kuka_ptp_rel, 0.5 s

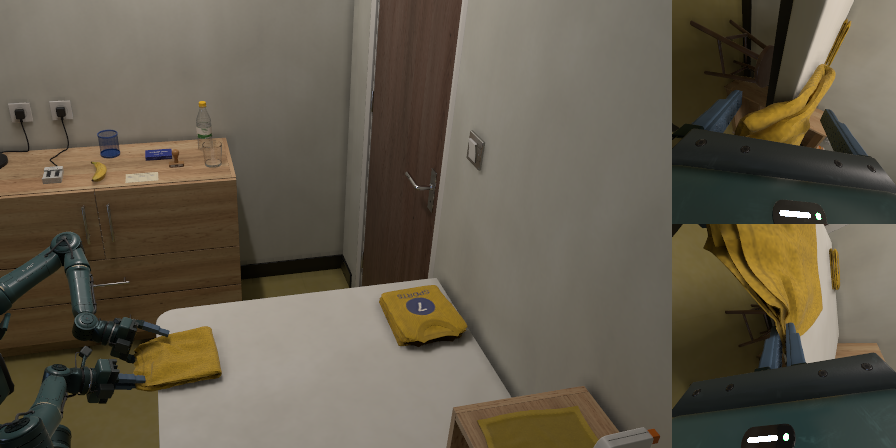R joints 120 36 -114 134 -147 71 20, 483 -68 798, 89 21 -40, 41 -1 91, 7. L joints 107 40 -111 126 -159 65 12, 533 81 773, 91 -23 -35, 36 -1 93, 108. Torso joints 84. Base. Camera 620 -1454 2077, 22 83 -51, 97 -24 3

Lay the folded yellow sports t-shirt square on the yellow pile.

R: GRIP(4.2)
L: PTP_REL {A1 2.90, A2 1.01, A3 1.90, A4 3.87, A5 5.30, A6 2.54, A7 -1.31}
L: GRIP(104.5)
